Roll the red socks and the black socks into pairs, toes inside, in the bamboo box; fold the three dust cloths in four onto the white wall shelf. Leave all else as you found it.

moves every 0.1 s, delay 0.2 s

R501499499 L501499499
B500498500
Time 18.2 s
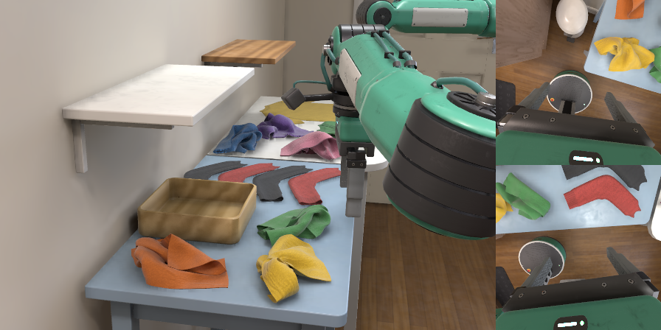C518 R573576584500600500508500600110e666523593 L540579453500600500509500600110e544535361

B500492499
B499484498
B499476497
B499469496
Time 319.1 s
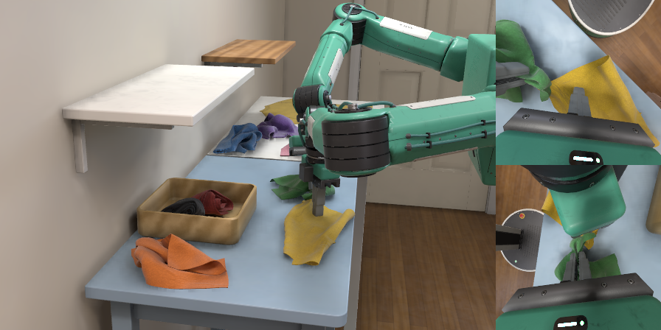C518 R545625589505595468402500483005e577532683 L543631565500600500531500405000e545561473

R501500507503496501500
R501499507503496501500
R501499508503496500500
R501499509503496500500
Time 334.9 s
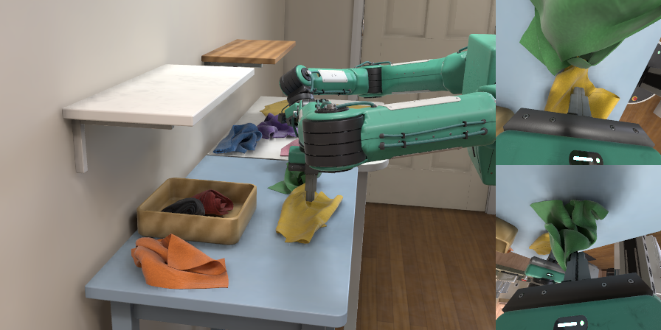C518 R548611616521576438573530562002e603579715 L541631588500600510599501487000e539565490

R500492509 L499517490
R501491510 L499518489
R501490511 L499519489
R501490512 L499520489
R501489512 L499520489
R501489512 L499520489
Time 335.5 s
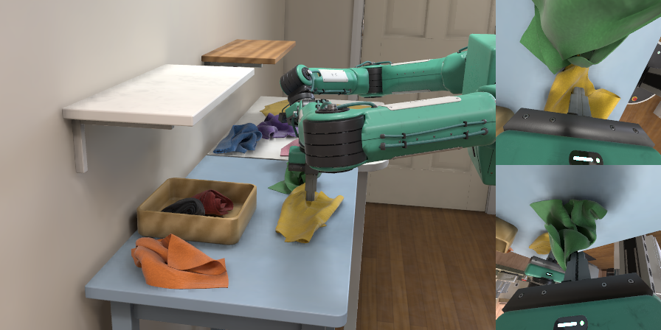C518 R549611617521576438573530562003e604579716 L541631587500599510599501487000e540565490

R501489513 L499520488
R501489513
hold
hold
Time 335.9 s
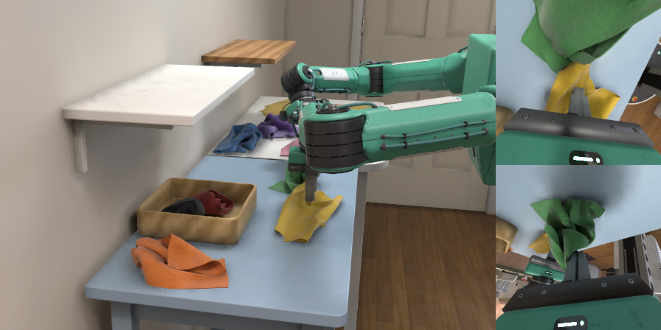C518 R549610619521576438573530562003e605578717 L541631587500599511599501487000e540566489

hold
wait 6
R499496502 L499518490
R497502496 L500516491
R496506493 L500513493
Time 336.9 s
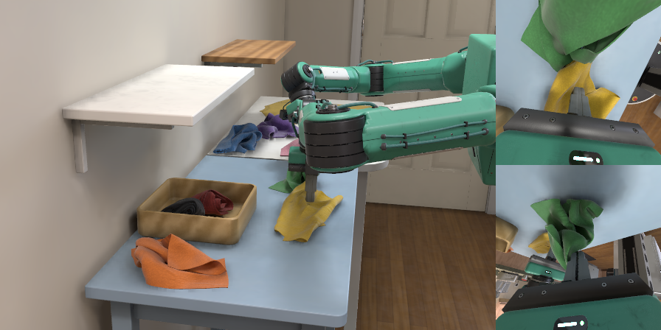C518 R549610618521576439573530562002e604578716 L541631587500599510599501487000e540565489

R496509490 L500511494
R497511486 L501508496
R497512484 L501506497
R497513484 L502504498
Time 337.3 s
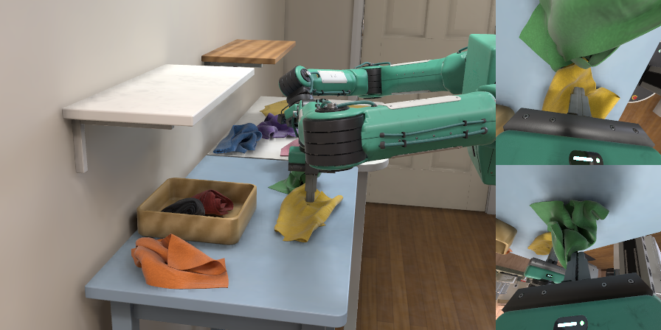C518 R548613615522576439573529562002e601581713 L541631587500600507599501488000e539565491

R498512485501503498500 L502502499
R499507491505517487500 L502501500
R500502496509532474500e496489500
R501499499511540468500
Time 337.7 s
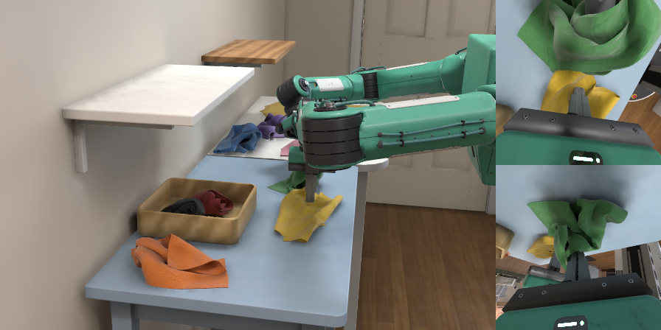C518 R546618609522576439576526560002e598582710 L541631587500600506599501488000e539565492

R501499500511541467500
R501499500511541467500
R500499500512542466500
R500500499512542466500
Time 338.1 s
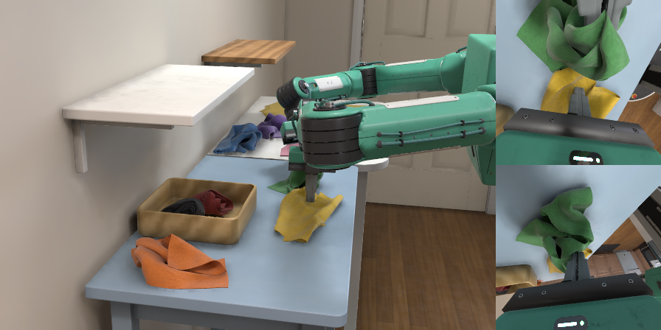C518 R546619609522576439597478508002e597577711 L541631587500600506599501488000e539565492

R501500499511541467500
R501500500511541467500
R501499500512542466500e496484499
R501499500512542466500
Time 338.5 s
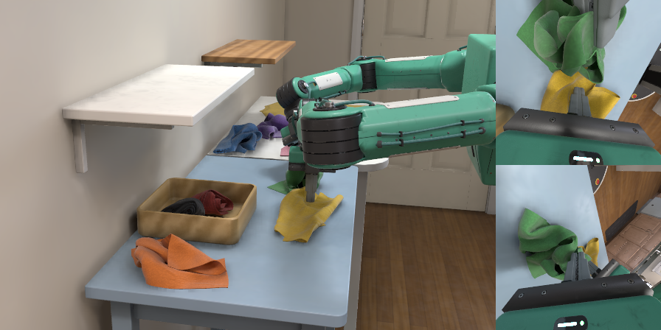C518 R546619609522576439563442449002e597572712 L541631587500600506599501488000e539565492

R500499499512541466500
R501500499511542466500
R501499499511542467500e496482498
R501499500512541467500
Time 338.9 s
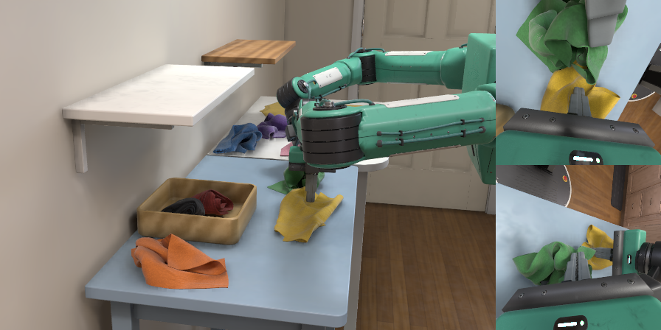C518 R546619609522577440490440421002e596565712 L542631587500600506599501488000e539565492

R500499500512541466500
R500499499512542466500 L501501499
R501499499510538469500
R501499499507525480500
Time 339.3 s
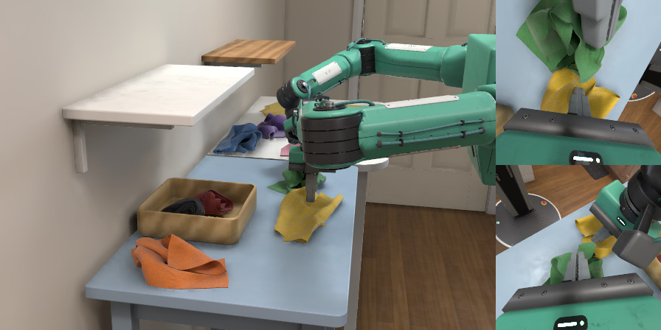C518 R546619609522577440423475441002e594557711 L542631587500600506599501488000e539565492

R501500500503510492500
hold
hold
hold
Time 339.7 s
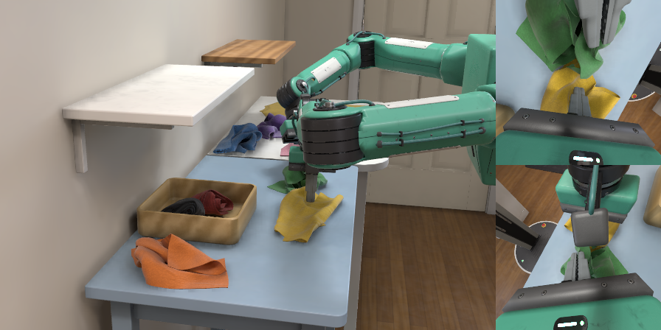C518 R546619609522577440406500466002e594554710 L542631587500600506599501488000e539565492

R501504499500500500510 L500488496499497500510
R501509499500500500534 L498476492499495500500e501486495
R501510499 L497474489499494500500e501483491
R501507500 L496480485499494500503
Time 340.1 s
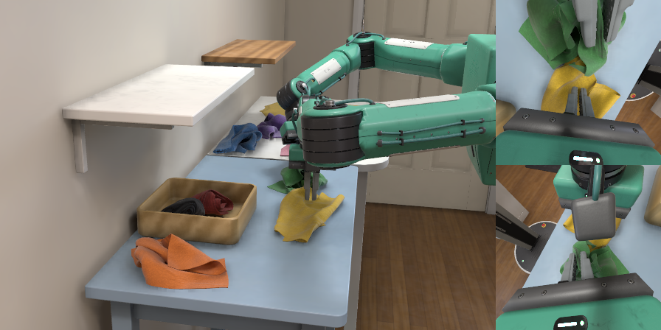C518 R546621609522577440406500466036e594555710 L541624585500600505600501493010e539562490

R505498503 L494490480499491500500
R508483506 L491494475499488500504
R511479507e509488508 L490500466499486500500
R511478507e508487506 L487500459499486500503
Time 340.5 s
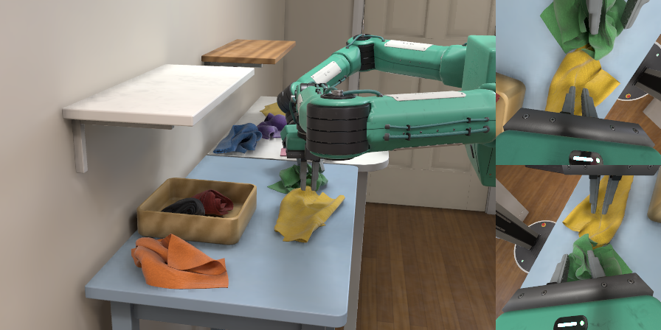C518 R548620610522577440406500466036e595555712 L538621577499600503600500505017e541558483

R511479507 L485500453499486500500
R510482507 L484501450499486499503
R506486505 L483499449499487500500
L484501449499487500504
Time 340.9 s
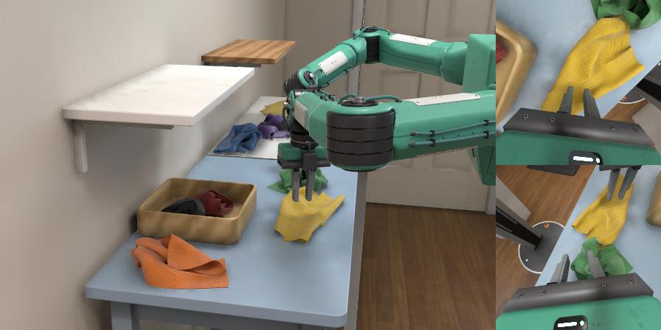C518 R552610614521577440406499466036e600550716 L531621556500600502596500528023e549558466

L486501453499486500500e523497466
L488502458499486500503
R501500500 L490501466499486500500
L493503473499487500500
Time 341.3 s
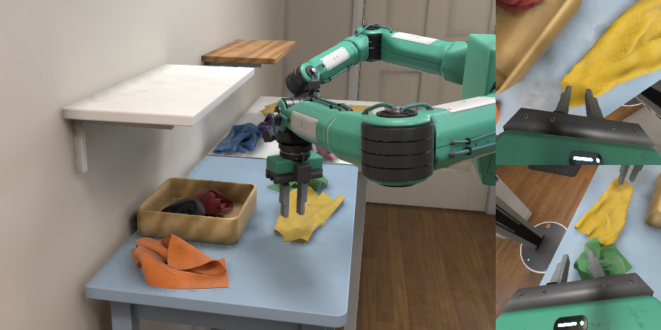C518 R552610614522577440406500466036e601549716 L526622538499600501590500544030e559558451

L496508482499492500500
L499513489
L500510495
hold
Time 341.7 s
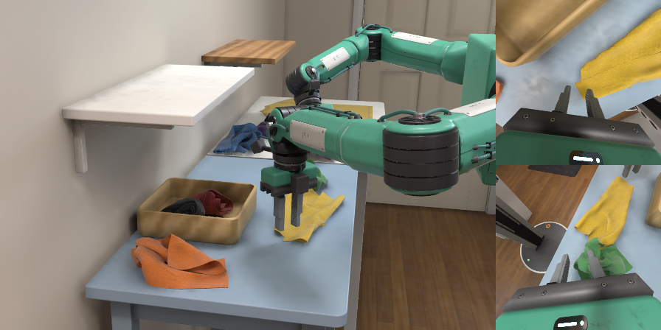C518 R552610614522577440406500466036e601549716 L523626529500600500583500555030e564559446

hold
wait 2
L500502501501500499500
L498505502502500498500
L498507502502500497500
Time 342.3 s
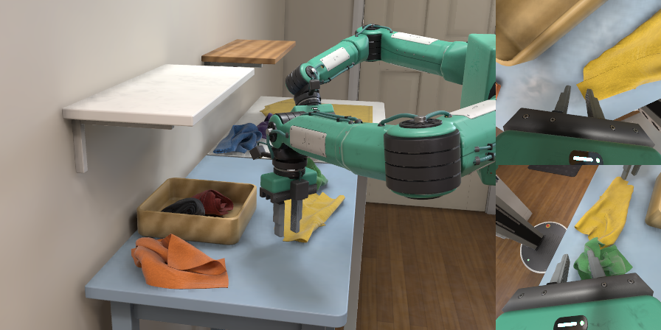C518 R552610614522577440406500466036e601549716 L523627529500600500584500555030e564560446

L499506501502500497500
L501505500
L501505500
L501505500
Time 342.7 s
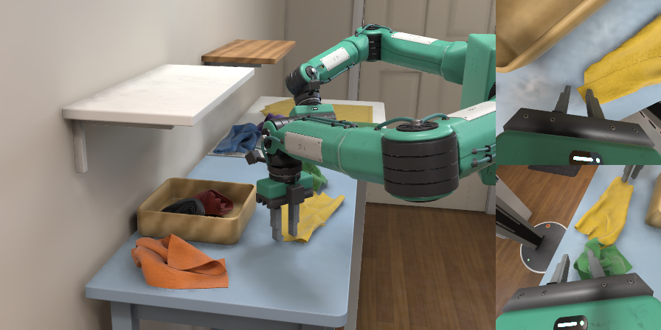C518 R552610614522577440406500466036e601549716 L522630530504600503584495555030e563562447

L501504501
hold
hold
L500503500500500500494
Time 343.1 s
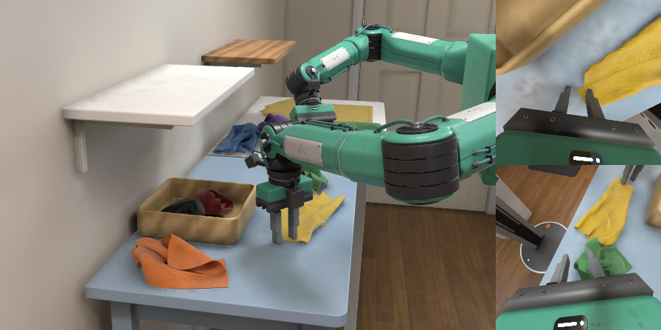C518 R552610614522577440406500466036e601549716 L522631530504600503584495555030e563562447

L500503499500500500487
L499503499
L499503498499500500493
L499503498
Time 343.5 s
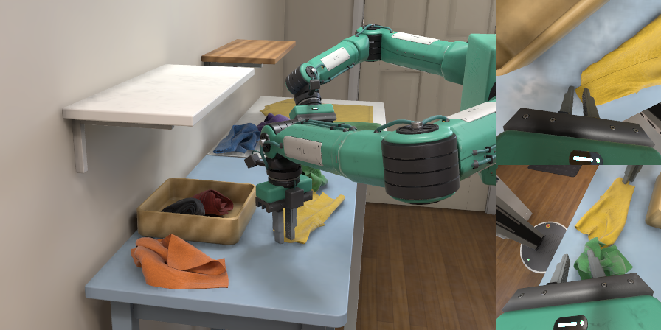C518 R552610614522577440406500466036e601549716 L522631530504600504584494555017e563562447

L499503498500500501494
L499503498500500501494
hold
hold
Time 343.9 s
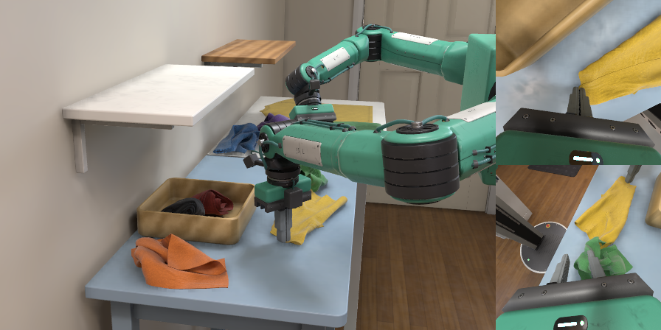C518 R552610614522577440406500466036e601549716 L521631529504600504584495555001e563562447

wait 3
L500499499
L500494499
L500489499
L501485500
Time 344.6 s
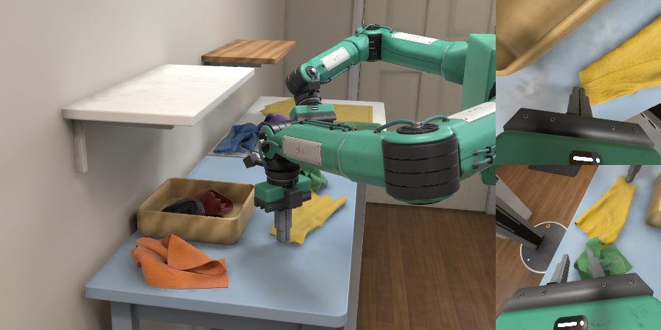C518 R552610614522577440406500466036e601549716 L521630529504600504584495555000e563562447

L502490500
hold
L501499500
hold
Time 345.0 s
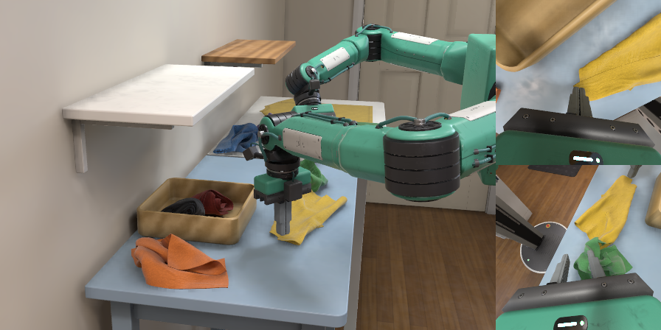C518 R552610614522577440406500466036e601549716 L521626529504600503584495555000e564561446

L501499500500500500520
L500500500501500498500e498499502
L500502500502500497516e498498502
L500503500502500496500
L500502499502500496500
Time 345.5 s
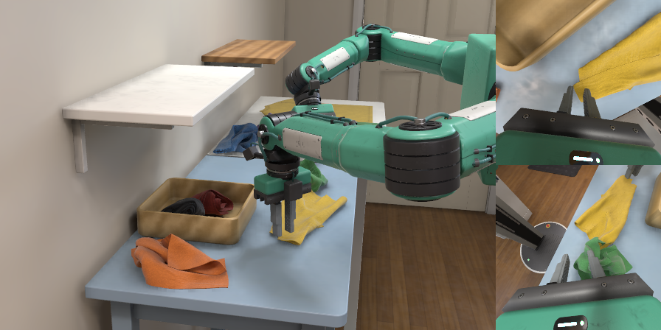C518 R552610614522577440406500466036e601549716 L521627529506600504584493555028e564560446

L500501499
hold
hold
hold
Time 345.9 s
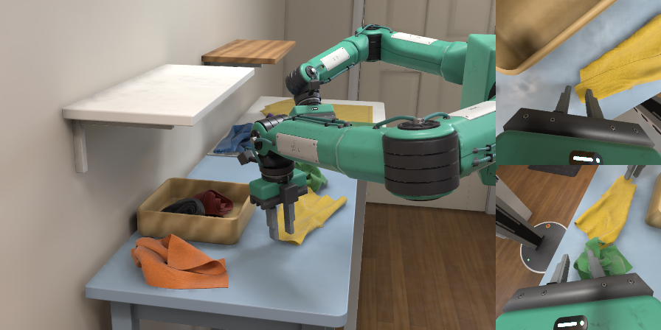C518 R552610614522577440406500466036e601549716 L521628529510599507583488554028e564561446

L500503502
L499507503
L499508503
L500505502
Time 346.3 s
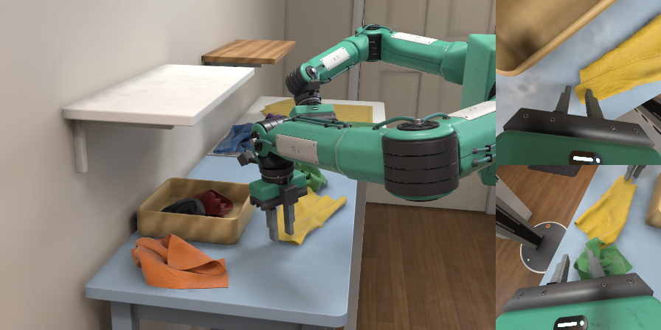C518 R552610614522577440406500466036e601549716 L520629529510599507583488554028e563561447

L501503501
L501502500501500500495
hold
L501503500
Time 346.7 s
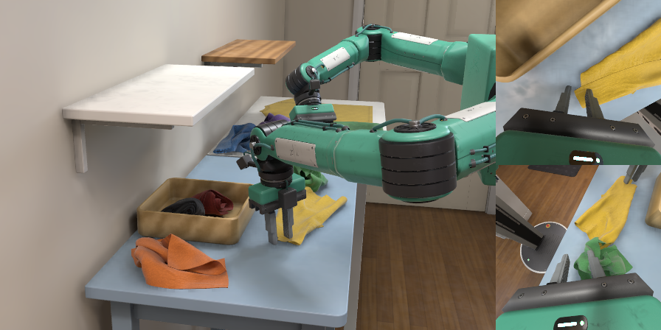C518 R552610614522577440406500466036e601549716 L520630530509599507583488554027e563562447

hold
L501502500500500500495
hold
L501502500
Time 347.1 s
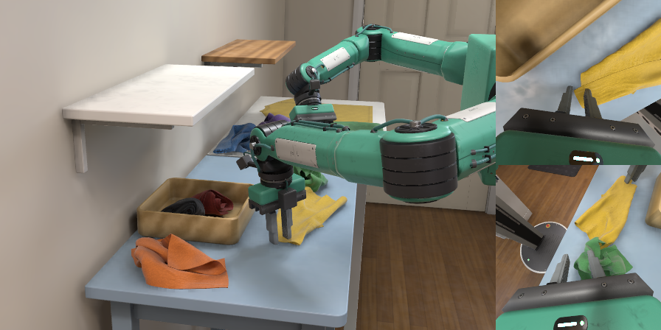C518 R552610614522577440406500466036e601549716 L520631529509599507583488554018e563562447

hold
L501502500500500499495
L500502500
hold
hold
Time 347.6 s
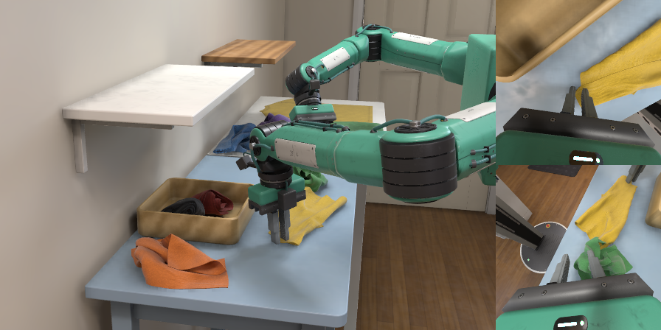C518 R552610614522577440406500466036e601549716 L520631529510599507583488555012e563562448

L500502500500500500496
hold
L500502500500500500495
L500502499
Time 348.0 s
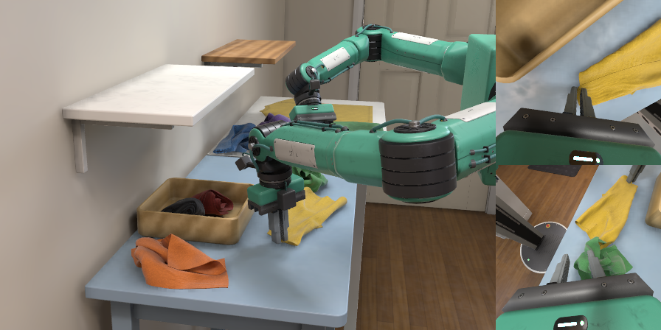C518 R552610614522577440406500466036e601549716 L520631529510599507583488555007e563562448

hold
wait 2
L500502499500500501500
hold
R501497502500498503500 L501499500500501501500
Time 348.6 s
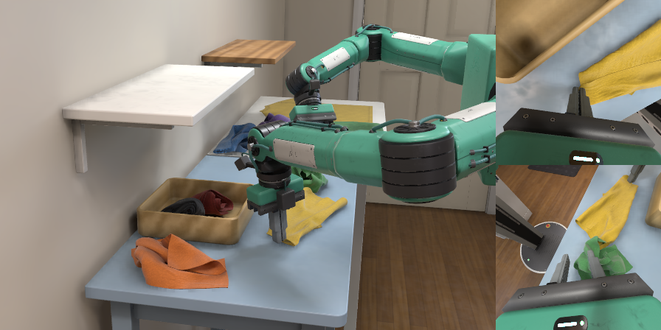C518 R552610614522577440406500466036e601549716 L520631529510599507583488554001e563562447

R501494507499494510500 L501494500500503501500
R502491511499491515500 L502488500500505501500
R504490513499489516500 L503483501500506501500
R503491513499489516500 L503482501499506501500
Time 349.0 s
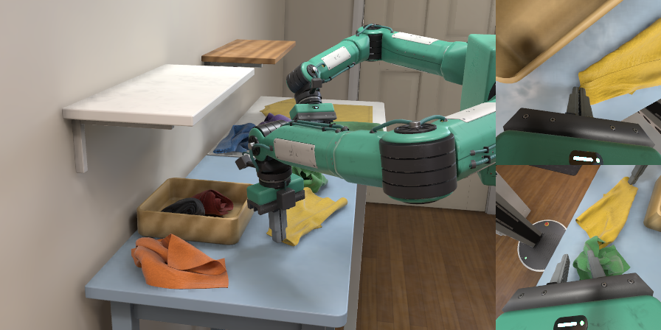C518 R552608616517578440410488459036e604549718 L519629529509599507585489551001e563561447

R502492512499490516500 L503482501499505501500
R501492511499490517500 L503481502500505501500
R502491510499490517500 L504480502500505500500
R503492510499490516500 L505478504500505500500
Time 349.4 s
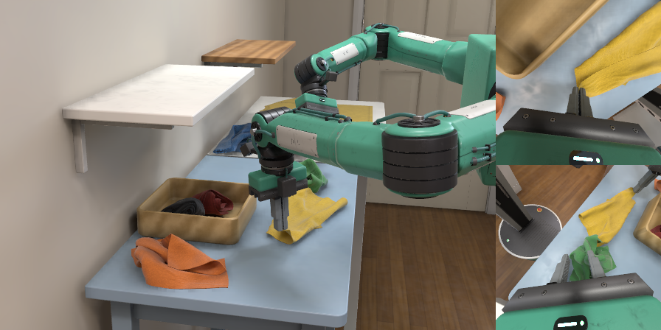C518 R553605621507580441423467446036e611549723 L520621530508600506589490544001e563559447

R502492510499490516500 L506476506499506501500e497489503
R502493509499490516503 L506475509499506501500
R501494508500490516500 L507473510500505501500
R501494507500490516500 L508473511500505501500
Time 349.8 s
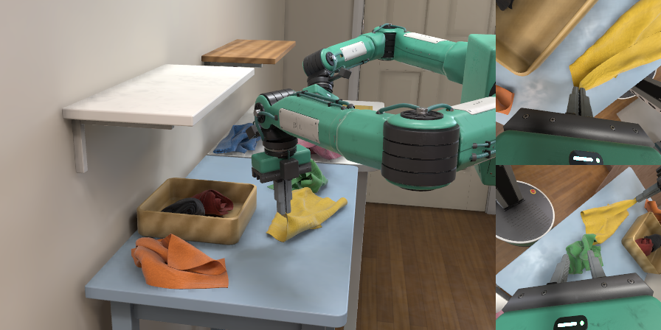C518 R553602625498580440439452437037e618550727 L522613531508600504592491538001e562555448

R501494506499490516500 L508472512500505501500
R501495506499490516500e512503505 L509472513500506500500
R500495505499490516500 L509471514500506501500
R500497503499490516500 L509473514500505501500
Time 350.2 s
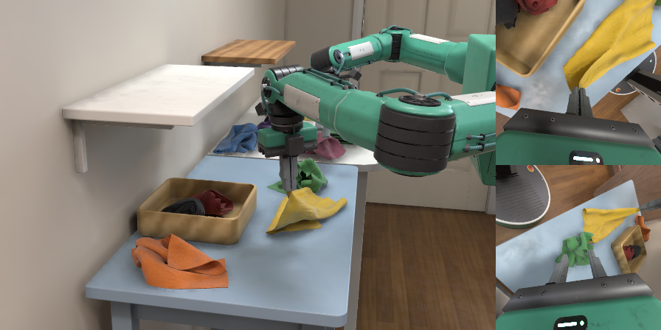C518 R553600628489578438462439430039e624552730 L525601536507600504595492531001e560550451

R501498501499489516500 L508474514500505501500
R500497500499489517500 L507473515500505500500
R499498500499490516500 L507473514500505501500
R500498499499490516500 L508473516500506501500
